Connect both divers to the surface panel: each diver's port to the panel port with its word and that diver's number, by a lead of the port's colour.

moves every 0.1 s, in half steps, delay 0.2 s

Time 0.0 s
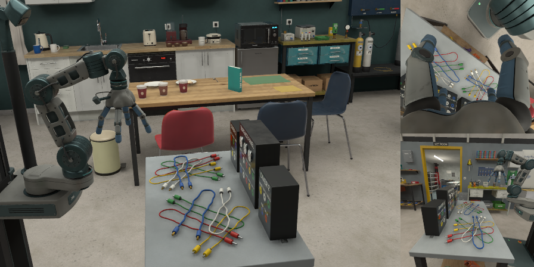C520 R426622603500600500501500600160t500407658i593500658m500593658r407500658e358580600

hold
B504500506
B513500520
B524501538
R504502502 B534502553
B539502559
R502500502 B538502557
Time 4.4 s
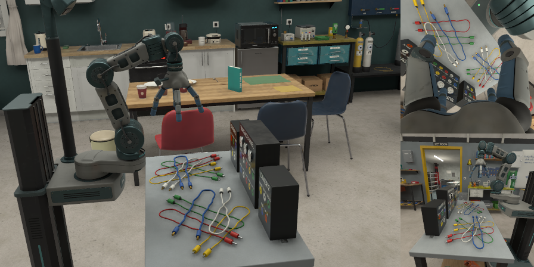C520 R475611624500600500488500599160t500407658i593500658m500593658r407500658e408569612

hold
hold
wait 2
R501496492500512498500t500512500i488500500m500488500r512500500
R503494486498526496500
R504492480497542492500t500511500i489500500m500489500r511500500
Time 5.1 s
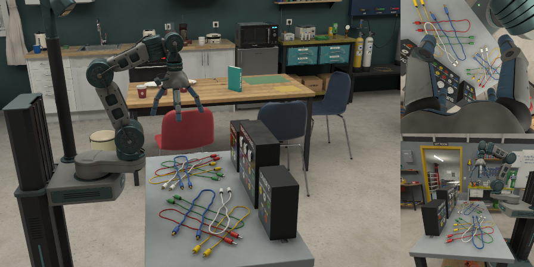C520 R475611624500600500488500599160t500407658i593500658m500593658r407500658e408569612

R504492478497554488500t500510499i490500499m500490499r510500499
R504490476499566486500t500511500i490500500m500490500r510500500
R506490473501572484500t500511500i489500500m500489500r511500500
R506492473503574484500t500512500i489500500m500489500r511500500
R506494473503576484500t500511500i489500500m500489500r511500500
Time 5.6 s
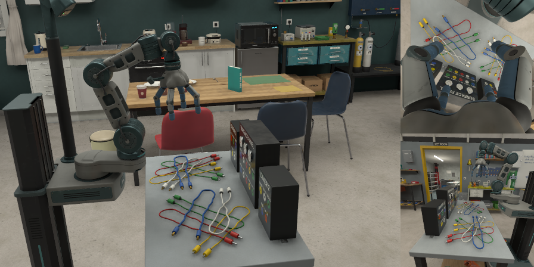C520 R477609619507600497529501596132t500425658i576500658m500576658r424500658e405571617

R503494472505576484500t500511500i489500500m500489500r511500500
R505494471506574481500t500512500i489500500m500489500r511500500
R505496469508574479500t500512500i489500500m500489500r511500500
R505498469510574479500t500512500i489500500m500489500r511500500
R505500469512572479500t500512500i488500500m500488500r512500500
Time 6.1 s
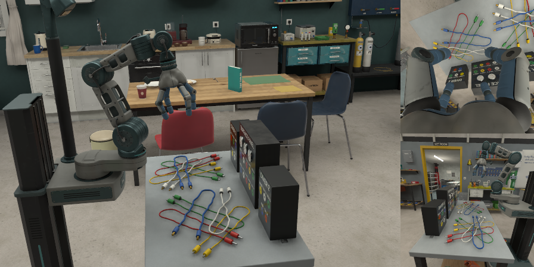C520 R478607611519598491583489555100t500442658i561500658m500561658r439500658e402572629

R507502465514572477500t500512500i488500500m500488500r512500500
R506510459516572476500t500513500i487500500m500487500r513500500
R506522455516568478500t500513500i487500500m500487500r513500500
R509552445511556485500t500511500i487500500m500487500r513500500
R513580439505548493500t500506500i487500500m500487500r513500500
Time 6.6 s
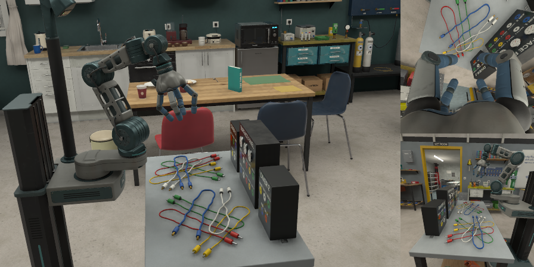C520 R481608602531594486594467489064t500461658i544500658m500544658r456500658e399575637

R513592447504552498500t500506498i492500497m500492497r508500497e533480533
R510590455502562500500t500517492i475500488m500475488r525500488e533474515
R504584459500570498500t500501500i498500500m500498500r502500500
R505582465498572496500t500496502
R505578469495572494500
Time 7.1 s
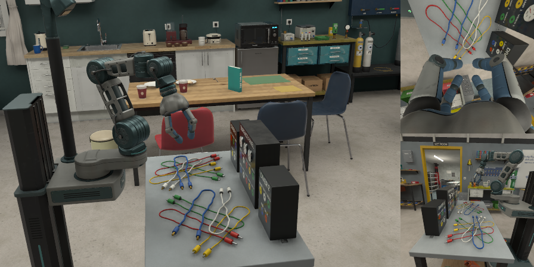C520 R484627588528593477572463441031t500476656i526500655m500526655r474500655e404572641

R505576471495572492500
R508574473493572489500
R508576475491572485500
R508576477486570483500
R506576477486570481500
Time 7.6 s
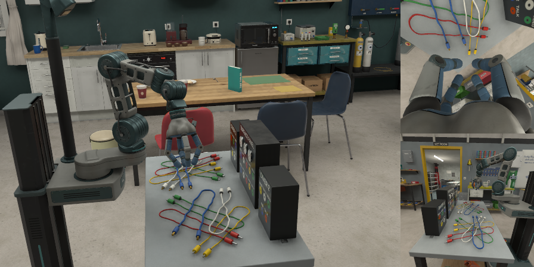C520 R484648579513591461518459411036t500472657i528500657m500528657r472500657e417567638

R508576477484568477500
R508580477482566476500
R508584479480564476500
R508588479478562474500
R506590479480552476500
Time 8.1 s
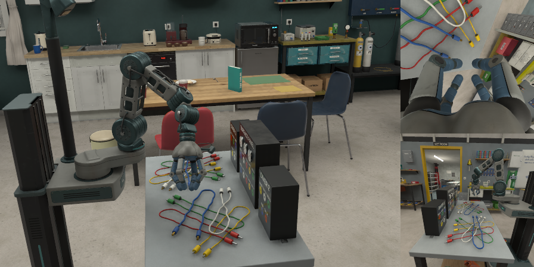C520 R485668571498584445454451426036t500472657i528500658m500528658r472500658e440568633

R505588484484538479500
R503576490491520489500
R501558494495508494500
R502534498
R502514500
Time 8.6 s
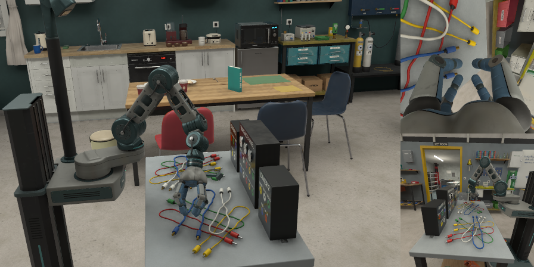C520 R486689566487576436421453460036t500472657i528500658m500528658r472500658e465582629

R500504502
hold
hold
hold
R515504493496498502500
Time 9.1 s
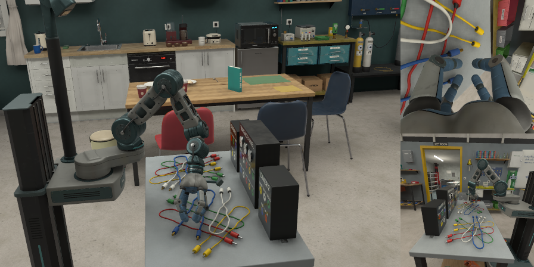C520 R486694566488575435420454461036t500472657i528500658m500528658r472500658e468585628

R531510485490496503500
R536526481488496503500
R531538485490496501500
R517540490494498501500
R508536497
